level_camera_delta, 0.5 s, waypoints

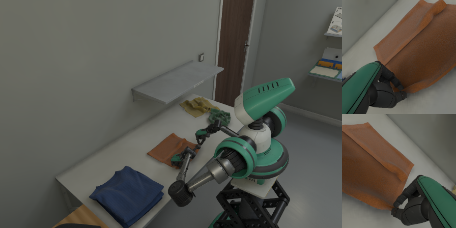R 187 1113 1383, -4 100 4, -84 -6 54, 0, tips 15 36 125, 17 51 126, 6 45 63, -10 43 56, -22 42 51. L 32 1153 1186, 0 100 0, 70 0 -72, 0, tips 17 -41 125, 17 -56 126, 6 -44 70, -10 -40 62, -21 -40 56. Base. Camera 1170, -1 53 85, 100 2 0

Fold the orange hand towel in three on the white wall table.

R500500500t503526489i505477488m500500500r500500500l500500500 L500496499500500500500t501475489i503522490m500500494r500500496l500499496 B500500500
